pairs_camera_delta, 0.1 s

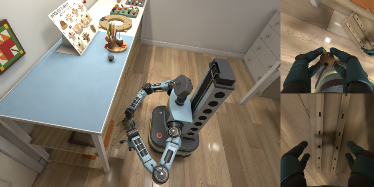R -119 319 1560, -8 65 75, -87 -42 26, 96, tips 19 -56 131, 19 56 131, -19 57 131, -19 -57 131. L -70 418 1201, -8 65 76, -21 -75 62, 11, tips 19 14 131, 19 -14 131, -19 -15 131, -19 13 131. Base. Camera 1468, 8 -65 -75

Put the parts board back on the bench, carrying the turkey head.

R: position x=-6 y=+7 z=-1 rotation rx=+0.0 ry=+0.7 rz=+0.7 grip=+1 thumb thumb_x=+0 thumb_y=+0 thumb_z=+0 index index_x=+0 index_y=+0 index_z=+0 middle middle_x=+0 middle_y=+0 middle_z=+0 ring ring_x=+0 ring_y=+0 ring_z=+0 | L: position x=+0 y=+0 z=+0 grip=-1 thumb thumb_x=+0 thumb_y=+0 thumb_z=+0 index index_x=+0 index_y=+0 index_z=+0 middle middle_x=+0 middle_y=+0 middle_z=+0 ring ring_x=+0 ring_y=+0 ring_z=+0 | base forward=+0 left=+0 turn_left=+0.0
